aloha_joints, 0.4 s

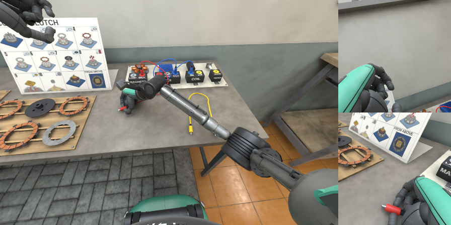R joints 51 9 -51 87 47 -61 35, 515 150 -4, -24 47 -85, 89 46 0, 5, tips 18 30 106, 19 57 108, 7 44 74, -10 40 66, -21 39 59. L joints 35 38 12 128 57 -69 28, 525 229 310, 55 -51 -66, -78 -2 -63, 14, tips 17 -26 106, 17 -67 108, 7 -43 74, -10 -40 66, -21 -39 59. Torso joints 222. Base. Head -6 42. Camera 147 -9 406, 63 -8 -77, -10 -99 2
[0.617, 0.662, 0.208, 2.239, 0.997, -1.211, 0.491, 0.15, 0.017, -0.026, 0.106, 0.017, -0.067, 0.108, 0.007, -0.043, 0.074, -0.010, -0.040, 0.066, -0.021, -0.039, 0.059, 0.898, 0.155, -0.888, 1.520, 0.816, -1.061, 0.619, 0.05, 0.018, 0.030, 0.106, 0.019, 0.057, 0.108, 0.007, 0.044, 0.074, -0.010, 0.040, 0.066, -0.021, 0.039, 0.059, 0.222, 0.000, 0.000, 0.000, -0.103, 0.733]

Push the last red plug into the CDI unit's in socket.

[0.617, 0.662, 0.207, 2.237, 0.998, -1.210, 0.490, 0.15, 0.017, -0.026, 0.106, 0.018, -0.068, 0.108, 0.007, -0.044, 0.073, -0.010, -0.040, 0.066, -0.021, -0.039, 0.060, 0.897, 0.156, -0.888, 1.521, 0.817, -1.065, 0.620, 0.00, 0.020, 0.047, 0.099, 0.022, 0.044, 0.100, 0.007, 0.044, 0.071, -0.010, 0.040, 0.063, -0.020, 0.039, 0.056, 0.222, 0.000, 0.000, 0.000, -0.103, 0.733]
